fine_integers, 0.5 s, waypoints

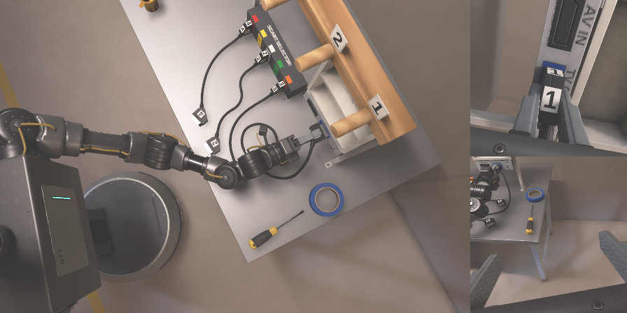R 294 -411 1211, 81 30 -51, 41 -90 12, 110. L 843 86 967, 98 19 0, 0 0 100, 19. Base. Camera 547 -63 1963, 5 15 -99, 97 -26 1
29371,-41060,121071,-25667,-6477,-14926,11000,84331,8632,96695,11130,13495,13468,1914,0,0,0

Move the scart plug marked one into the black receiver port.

29082,-41055,121156,-25654,-6479,-14966,11000,81390,12198,96750,11128,13551,13485,832,-66,0,0
